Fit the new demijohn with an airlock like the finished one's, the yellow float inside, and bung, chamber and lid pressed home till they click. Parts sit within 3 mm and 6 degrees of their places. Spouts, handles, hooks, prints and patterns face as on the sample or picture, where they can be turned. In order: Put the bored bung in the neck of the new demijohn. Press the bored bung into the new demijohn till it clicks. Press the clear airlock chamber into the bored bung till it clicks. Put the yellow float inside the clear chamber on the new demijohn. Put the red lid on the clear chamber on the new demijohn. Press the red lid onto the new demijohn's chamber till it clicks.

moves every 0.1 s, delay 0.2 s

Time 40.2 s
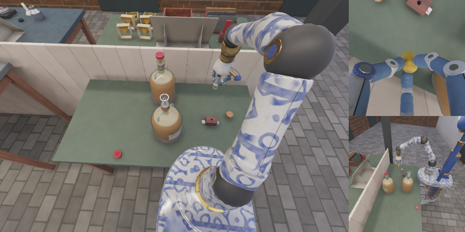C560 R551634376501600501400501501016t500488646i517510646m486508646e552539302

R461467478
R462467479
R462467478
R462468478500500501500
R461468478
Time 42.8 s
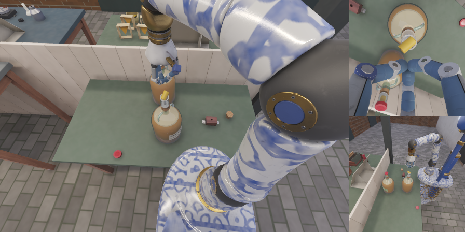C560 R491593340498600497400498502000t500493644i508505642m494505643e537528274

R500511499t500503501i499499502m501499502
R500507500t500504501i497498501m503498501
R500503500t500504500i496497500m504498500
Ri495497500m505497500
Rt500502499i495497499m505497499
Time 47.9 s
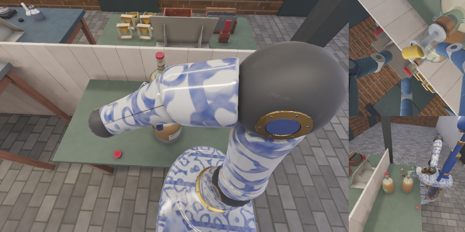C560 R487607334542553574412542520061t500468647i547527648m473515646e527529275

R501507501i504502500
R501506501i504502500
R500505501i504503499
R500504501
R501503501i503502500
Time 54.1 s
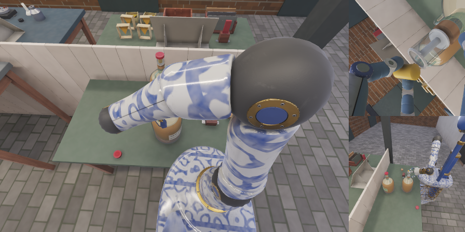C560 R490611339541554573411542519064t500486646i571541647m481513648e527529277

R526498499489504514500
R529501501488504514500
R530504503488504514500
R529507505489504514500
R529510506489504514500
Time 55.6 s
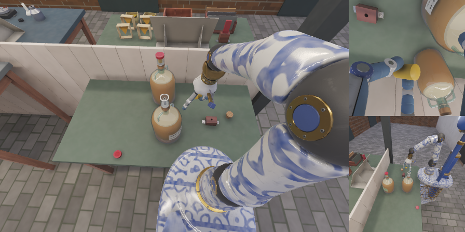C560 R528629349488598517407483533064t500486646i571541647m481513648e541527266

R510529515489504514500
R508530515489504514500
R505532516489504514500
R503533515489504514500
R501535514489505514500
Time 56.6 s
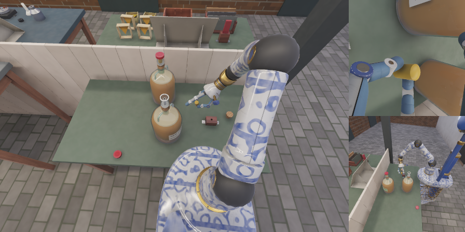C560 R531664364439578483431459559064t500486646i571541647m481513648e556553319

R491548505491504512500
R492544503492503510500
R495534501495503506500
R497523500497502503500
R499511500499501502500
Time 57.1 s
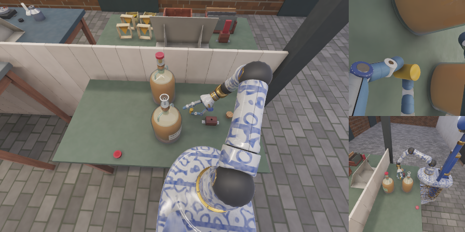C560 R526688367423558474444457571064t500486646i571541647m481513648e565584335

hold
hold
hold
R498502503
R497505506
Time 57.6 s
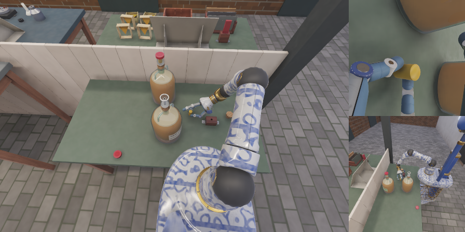C560 R526693368421556475446457572064t500486646i571541647m481513648e567592337

R496506507
R496506506
R498506504
R499506501e496505502
R500504500
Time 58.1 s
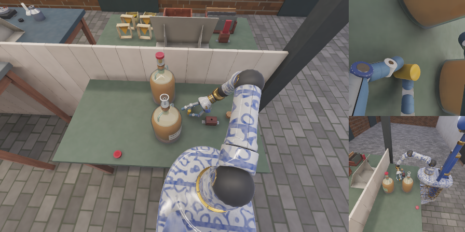C560 R524695371421556475446457572064t500486646i571541647m481513648e566595338

R500502500
hold
hold
R500500500t500499501m502497499
Rm501499500
Rt500499500m499500500
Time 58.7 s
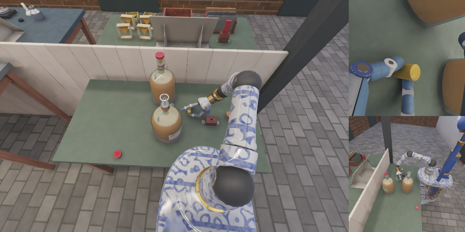C560 R524697371421556475446457572064t500486646i571541647m481513648e565597339

R500498500t500501499i499500500
R500497500500500499500i498499500
R500496500501500496500i497498500
R499495500503500493500i497498500m501500500
R499494500503500490500i497498500
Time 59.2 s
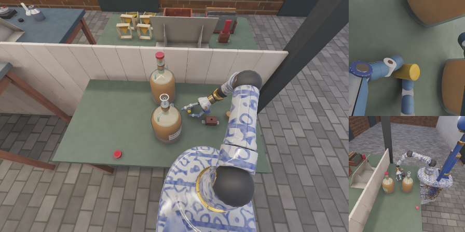C560 R524696371421557475446457572065t500485646i570541647m479514649e565596339

R500493500504500488500i497498500
R500492500504500486500i496498500m501499499
R499491500504500485500i496498500m502499499
R499492501505499484500i496498500
R499492501505499483500i496498500m501499500
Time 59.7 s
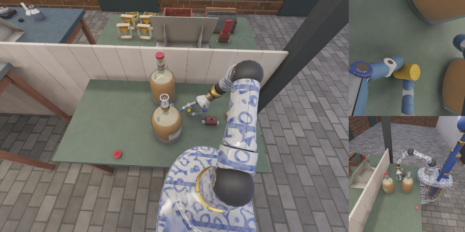C560 R524693371436574480438465570060t500485646i564537647m480514649e556580336

R499493500505500483500i496498500m501498500
R498493500505500483500i496498500
R499493501505500482500t500501499i496498500
R498494501505500483500i496497500
R498495500505499484500i496497500
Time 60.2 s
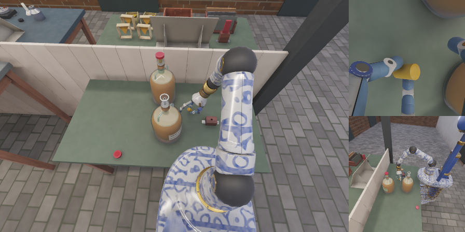C560 R524690371459590487429477567055t500485646i559534647m480514649e544569332

R499496500505499484500t500501500i496497500m502498499
R498496501505500485500i496498500
R498497501504500487500i496498500
R499498500503500489500i496498500
R499498500503500491500i495497500
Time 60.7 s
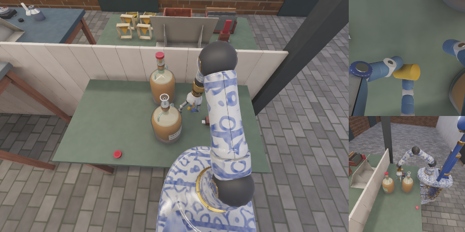C560 R524688372487599496425493565050t500485646i553531647m480513649e526562326

R500499500502500494500i495497500
Ri495497500
R500500500i496498500
Ri496498501
Ri496498501
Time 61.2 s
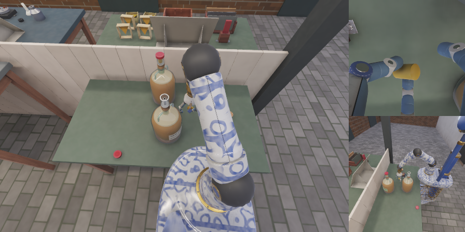C560 R524688372500600500424500565046t500485646i547527647m480513649e517561323

Rt500502500i496497500
Ri495497500
Ri495497500
Ri495497500
Rt500501499i496498500
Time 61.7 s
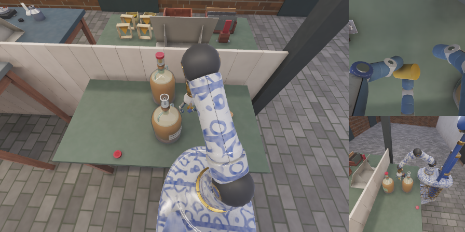C560 R524688372500600500424500565041t500486646i541524647m480513649e517561323

Ri496498500
Ri496498500m502498499
Rt500501499i495497500
Ri495497500
Ri496497500
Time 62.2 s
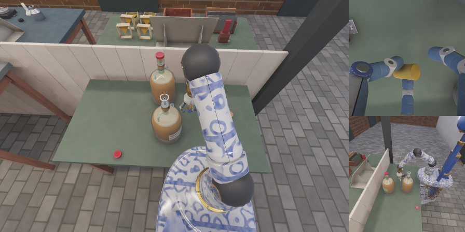C560 R524688372500600500424500565036t500486646i535520648m480513648e517561323

hold
hold
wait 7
Rm501499499
hold
hold
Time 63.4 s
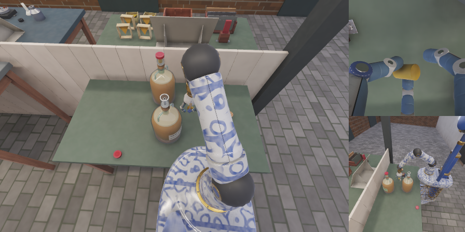C560 R524688372500600500424500565032t500486645i530517648m480513648e517561323

hold
hold
Rm502498499
hold
Rt500501500
hold
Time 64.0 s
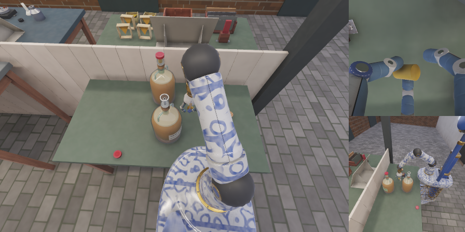C560 R524688372500600500424500565032t500486645i530517648m480514648e517561323

Rm502498500
hold
hold
hold
hold
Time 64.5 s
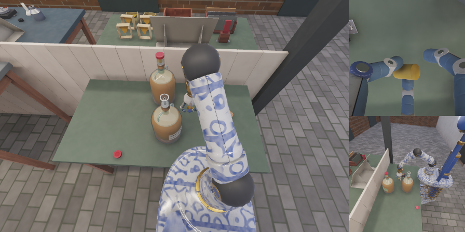C560 R524688372500600500424500565032t500485646i530517648m480514648e517561323

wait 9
Rm502498499
hold
hold
hold
hold
hold
Rt500502499
hold
hold
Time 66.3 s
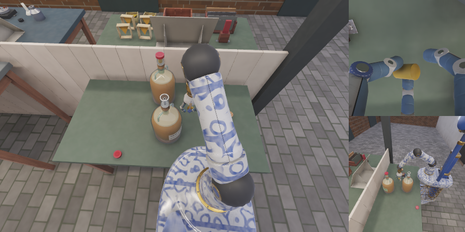C560 R524688372500600500424500565032t500485646i530517648m480513648e517561323

hold
Rt500501499
hold
hold
hold
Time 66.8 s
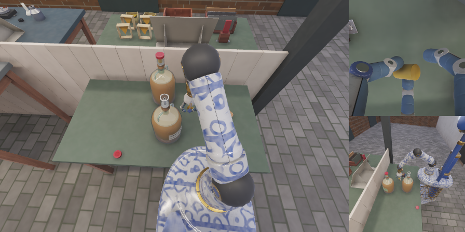C560 R524688372500600500424500565032t500486645i530517648m480513648e517561323

Rt500501500m501498499
hold
hold
hold
hold
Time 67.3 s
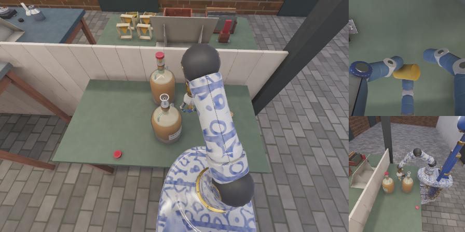C560 R524688372500600500424500565032t500485645i530517648m480513648e517561323

hold
hold
hold
Rm502498500
hold
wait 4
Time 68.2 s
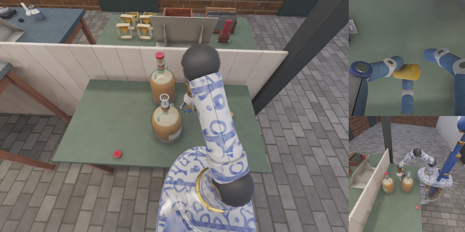C560 R524688372500600500424500565032t500485646i530517648m480513649e517561323

hold
Rm502499499
R500500500499500502500
R501501499498500505500
R502502499497500508500
R501503500497500511500m502498499e524503509
R501503500496500513500
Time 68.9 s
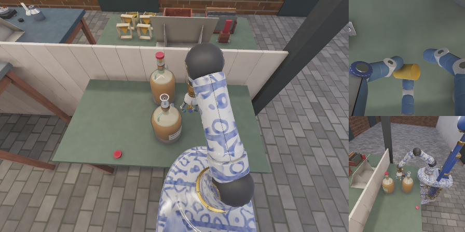C560 R524688372496600498424498565032t500485646i530517648m480514649e519561324

R502503500496500515500
R502504499495500516500
R502505499495500516500
R501506500495500517500m501498499
R502506500495500518500
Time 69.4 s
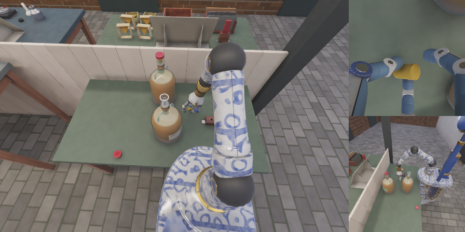C560 R524690371468594489427482566032t500485646i530517648m480514648e538566330

R502506499494501518500
R501506499494501518500
R501506499495500517500
R502506499496500516500
R501506500496500515500
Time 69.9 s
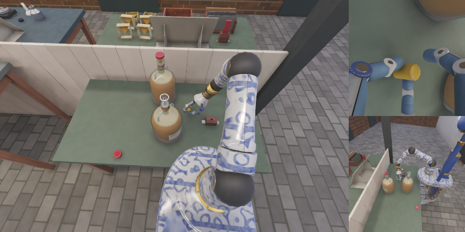C560 R524692371442579481434469569032t500485646i530517648m480514648e553576335

R501506500496500514500e516529506
R501506499496500512500t500501500
R500506499497501510500
R500505499498501507500
R500504499499500504500
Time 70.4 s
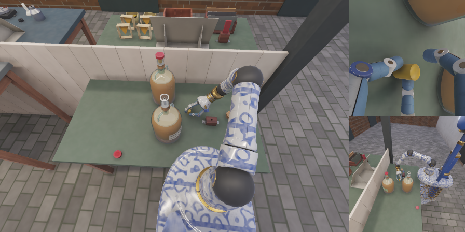C560 R524695371424561476444458571032t500485646i530517648m480513648e563591338

R500504500t500502500
hold
R500501500
Rm502498500
Rt500501499
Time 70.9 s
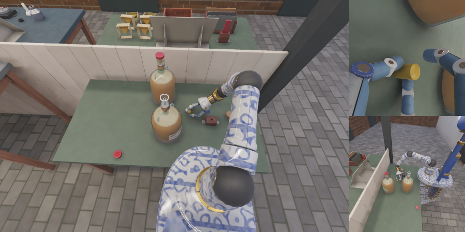C560 R524697371421556475446456572032t500486646i530517648m480514648e566597339

hold
hold
Rt500501499
hold
Rt500501499
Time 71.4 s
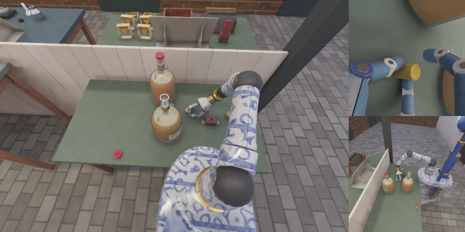C560 R524697371421556475446456572032t500486646i530517648m480514649e566597339

Rt500488500i499500499m493504500
Rt500492497m491505500
Rt500492497i500500499m491505500
Rt500492500m493503499
Rt500494503m493501500
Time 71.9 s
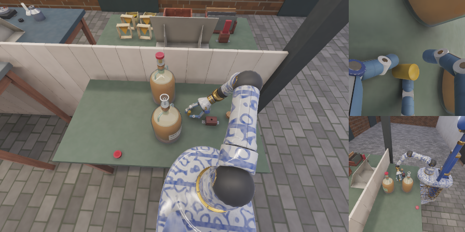C560 R524697371421556475446456572040t500478644i529517647m476517648e566597339

Rt500497503m494499500
Rm495497501
Rm496496502
Rt500500501m498494502
Rm500492502
Rm500491502
Rt500499500m499491501
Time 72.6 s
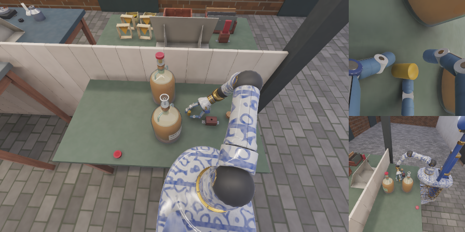C560 R524697371421556475446456572045t500473646i530517647m474517649e566597339

Rm497494500
Rm497498499
R500499499t500500501m499501500
R500498499499500499500t500499500m498502500
R500496500501500496500t500499500i502501500m498503501
R499494500502500492500t500494500i506503500m493505499
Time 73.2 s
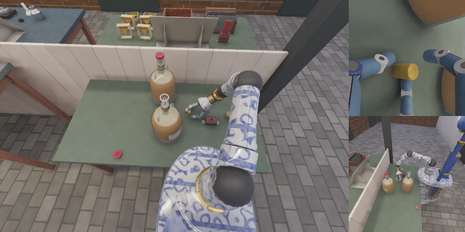C560 R524697371421556475446456572042t500473647i530517647m476513649e566596339

R499493500503500489500t500494500i505503500m493504498
R500493501504500488500i502501500m495502498
R500493501504500486500i499500500m499501498
R499492500505500485500i497498500m500500499
R498492500505499484500i496498500
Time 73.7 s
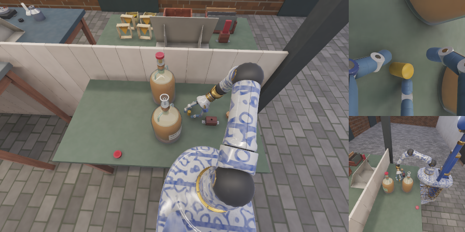C560 R524694371430568478440462570055t500467647i534519647m470517648e561586338

R499492500505499483500
R498493501505500482500
R499493501505500482500m501499500
R499493501505500483500
R498494501505500483500
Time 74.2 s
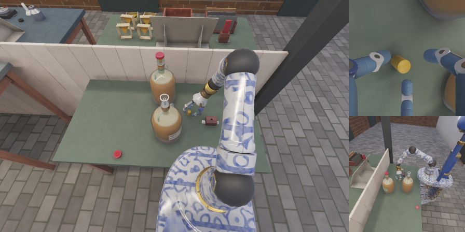C560 R524691371454588486430475567052t500466647i530517647m470517647e547571333

R498495500505500483500
R498496500505499484500
R499497500504499486500
R499497501504500488500
R499498501504500489500
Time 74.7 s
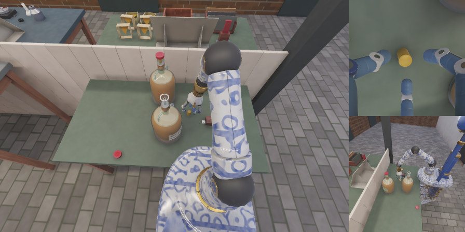C560 R524688372486599495425492565051t500466647i530517647m471517647e526562326

R499498500503500491500
hold
R500500500
hold
hold
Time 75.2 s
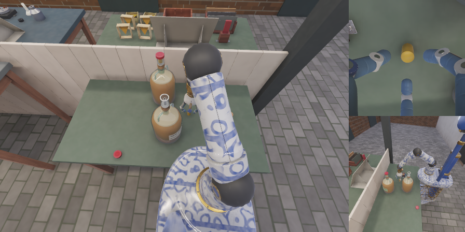C560 R524688372500600500424500565051t500466647i530517647m471517647e518561323

R500505499t500504500i497498500m504498500
R500510498t500505500i496498500m505497500
R499512498t500505500i496498500
R499511498t500505500i496498500m505497500e496508504
R499510499t500505500i496498500m505497500
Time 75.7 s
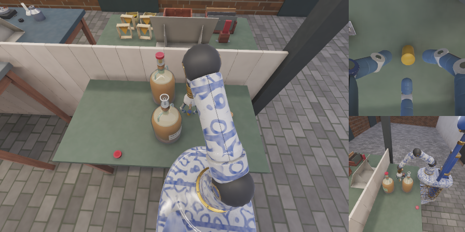C560 R524690372500600500424500565046t500469647i528516647m473515647e518562324

R500507500t500505500i496498500m505497500
Rt500505500i496497500m505497500
Rt500505500i496497500m505497500
Rt500505500i496497500m505497500
Rt500505500i495498500m505497500
